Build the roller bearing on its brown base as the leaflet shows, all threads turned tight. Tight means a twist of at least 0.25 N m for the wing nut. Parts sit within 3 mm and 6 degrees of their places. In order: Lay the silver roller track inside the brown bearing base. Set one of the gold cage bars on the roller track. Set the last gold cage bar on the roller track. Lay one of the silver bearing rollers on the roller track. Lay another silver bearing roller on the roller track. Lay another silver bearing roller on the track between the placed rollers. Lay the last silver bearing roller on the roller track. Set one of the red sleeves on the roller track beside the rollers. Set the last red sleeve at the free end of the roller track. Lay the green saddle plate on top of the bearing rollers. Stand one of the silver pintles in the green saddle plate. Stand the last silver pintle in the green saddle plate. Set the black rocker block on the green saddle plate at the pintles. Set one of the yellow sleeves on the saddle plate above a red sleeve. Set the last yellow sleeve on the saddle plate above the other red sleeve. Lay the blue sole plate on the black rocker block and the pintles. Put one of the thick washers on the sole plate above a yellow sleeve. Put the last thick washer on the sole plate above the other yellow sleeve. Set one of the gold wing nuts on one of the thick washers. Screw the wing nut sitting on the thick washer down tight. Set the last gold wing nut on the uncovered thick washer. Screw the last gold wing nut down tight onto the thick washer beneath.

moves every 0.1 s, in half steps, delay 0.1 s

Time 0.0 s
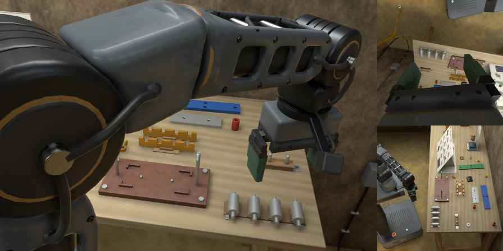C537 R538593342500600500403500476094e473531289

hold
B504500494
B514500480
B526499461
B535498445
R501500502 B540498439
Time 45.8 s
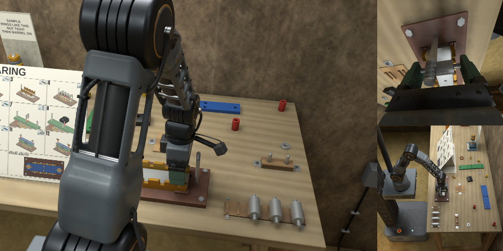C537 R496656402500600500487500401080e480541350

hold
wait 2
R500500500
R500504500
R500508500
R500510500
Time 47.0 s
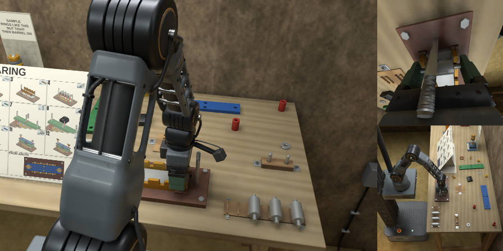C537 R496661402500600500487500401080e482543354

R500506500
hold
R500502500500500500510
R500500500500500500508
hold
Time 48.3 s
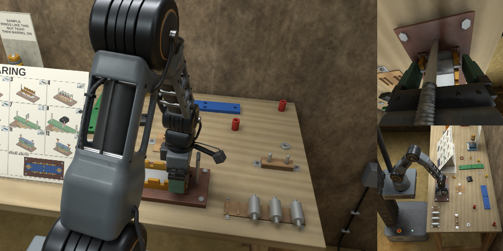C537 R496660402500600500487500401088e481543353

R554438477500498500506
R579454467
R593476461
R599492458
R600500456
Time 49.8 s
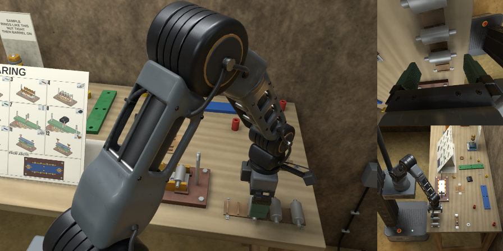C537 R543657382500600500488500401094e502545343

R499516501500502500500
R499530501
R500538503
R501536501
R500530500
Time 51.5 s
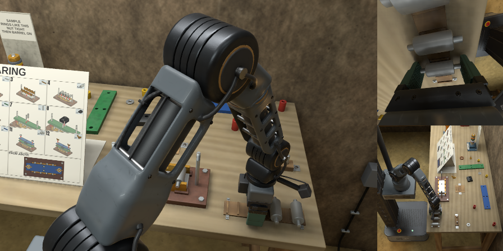C537 R543667383500600500487500401080e506550348

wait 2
R500478500
R496456499
R474442495
R450436492
R429440489
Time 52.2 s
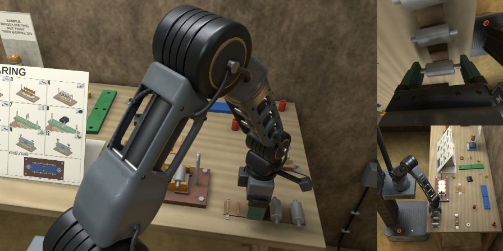C537 R539658382500600500487500401079e498543342

R416448485
R409456487
R405462491
R401474501
R399488512
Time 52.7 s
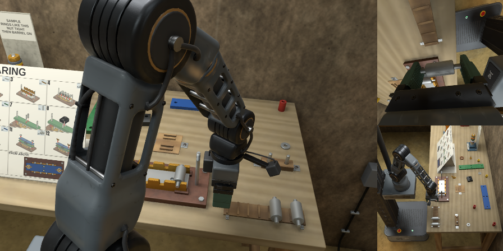C537 R518647379501600500487500401079e484535333

R402496526
R407502542
R416508556
R420516565
R428522569
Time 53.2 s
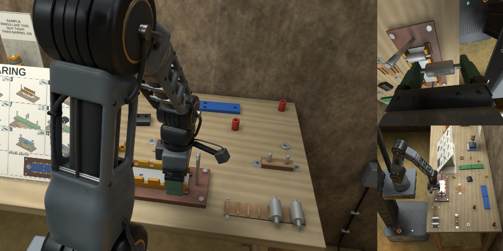C537 R493646387501600500487500401079e475534333

R435526570
R444528563
R455528551500500500500
R473528529
R488526513
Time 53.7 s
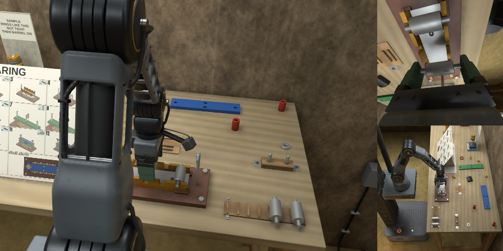C537 R476654404501600499487499401079e472540350

R499514504
hold
hold
hold
R501500499
R501504499
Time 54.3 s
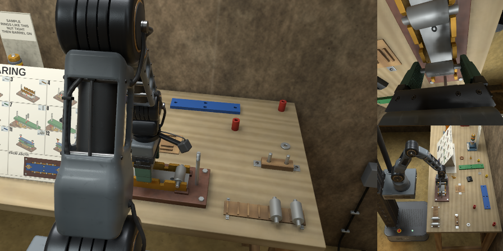C537 R475657405500600500487500401079e472541352

R501508499
R500508500
R500508500
R500510500
R500510500
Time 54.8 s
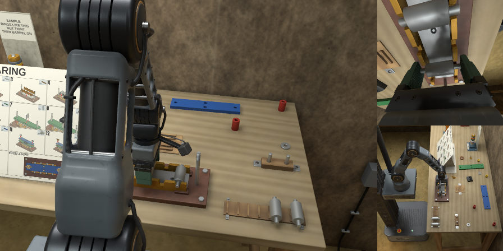C537 R475659405500600500487500401079e472542354

R500510500
R500508500
R500508500
hold
R501502499501500501510
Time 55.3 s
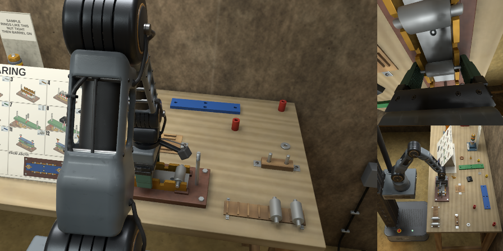C537 R475662405500600500487500401080e472543356

R501500499501500501508
R500502500500500500500
R500502500
hold
hold
hold
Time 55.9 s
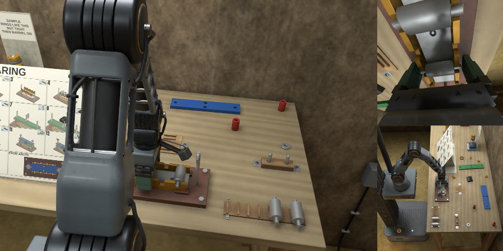C537 R475662405500600500487500401088e472543356

hold
R500478500
R504458498
R532452489500500497500
R563456479498500496506
R583462476498500496500
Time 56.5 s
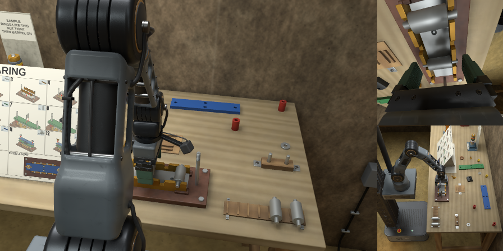C537 R478656404501600500487500401088e473540350

R591470472500500494500
R595480471498500493500
R599484469498500493500
R601490471498500493500
R599494469498500493500
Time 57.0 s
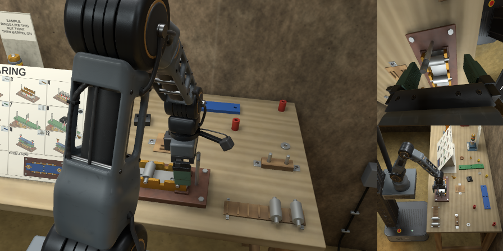C537 R503648396505600500487500401094e480537342

R599500469498500493500
R601504471500500492500
R598512471500500492500
R598518471498500493500
R595524471498500493500
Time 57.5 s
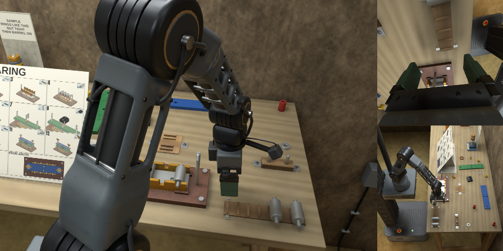C537 R529648388511599499487501401094e489538341

R592528474498500493500
R578530477500500494500
R564528480500500494500
R548520487
R532512492
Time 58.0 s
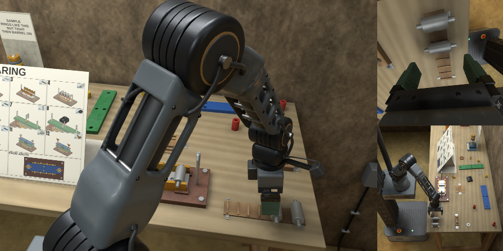C537 R551655382516599498486500401094e501544343

R515506495
hold
R500500500
hold
R500502500
R499516501499498499500
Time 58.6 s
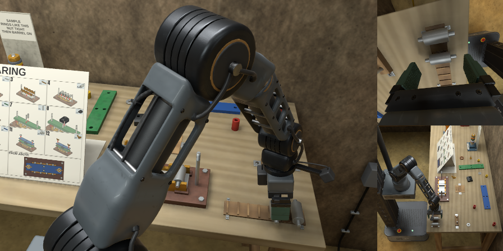C537 R556657381517599498486500401094e504546344

R500530503
R500538503
R500538500
R500532500
R500522500
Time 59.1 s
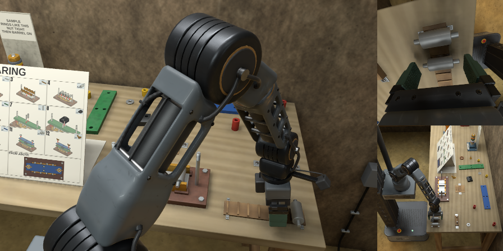C537 R556665381517598497487500401094e508550347

R500512500
hold
hold
R500498500501500499476
hold
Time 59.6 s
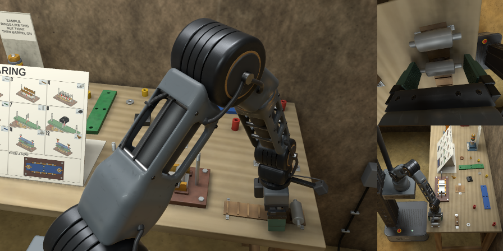C537 R556668381517598498487500401094e509551348

hold
hold
hold
hold
hold
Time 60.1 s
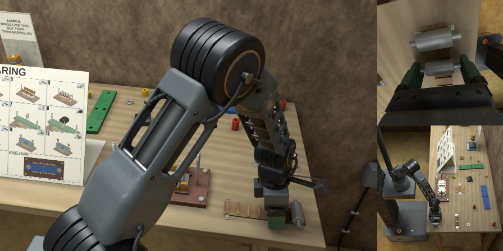C537 R556667381518598498487500401080e509551348

hold
R500480500
R499456501
R492430503
R485412505
R476404508
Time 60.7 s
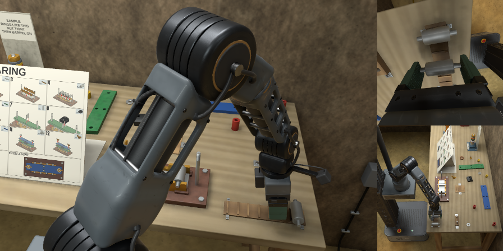C537 R554654381518598498487500401080e502544343

R471404511
R455410516
R440422521
R423442524
R412462530
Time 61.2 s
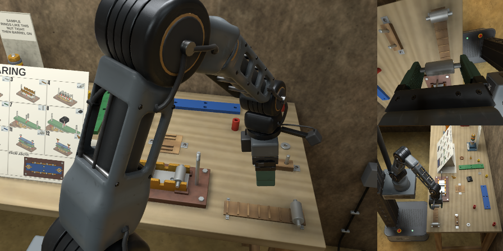C537 R543634385518598498487501401080e489537335

R405482532
R404492533
R402498532
R401500534
R401504534
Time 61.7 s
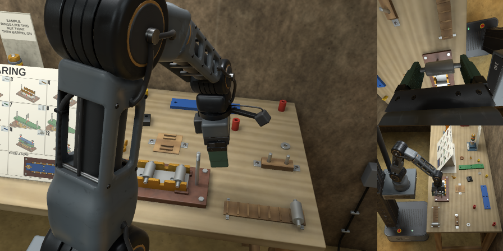C537 R514630394518598498487500401080e477533331

R404512533
R409528530500502503500
R416546529
R432566524
R450580516
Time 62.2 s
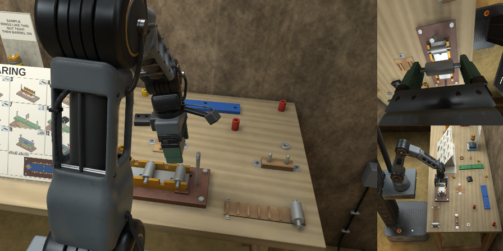C537 R493638401518598498487500401080e473534337

R465578511
R476568508
R486550503
R496532502
R500514500
